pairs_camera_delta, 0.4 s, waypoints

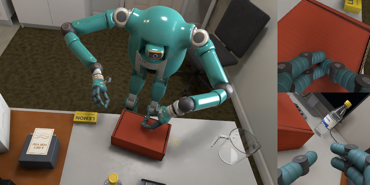R -184 63 1051, 24 84 -49, -53 -30 -79, 18, tips 0 -18 145, 12 17 146, -12 17 147. L 31 157 1043, -79 43 44, -14 -82 55, 0, tips 0 4 144, 12 -5 146, -12 -4 146. Base. Camera 991, 12 -64 -76

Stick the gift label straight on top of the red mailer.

R: position x=-94 y=+30 z=-20 rotation rx=-2.6 ry=-14.2 rz=+6.6 grip=+1 index index_x=+0 index_y=+0 index_z=+0 middle middle_x=+0 middle_y=+0 middle_z=+0 | L: position x=+20 y=+6 z=-31 rotation rx=-1.4 ry=+1.0 rz=+0.7 thumb thumb_x=+0 thumb_y=-2 thumb_z=-1 index index_x=+0 index_y=+0 index_z=+0 middle middle_x=+0 middle_y=+2 middle_z=+0 | base forward=+0 left=+0 turn_left=+0.0
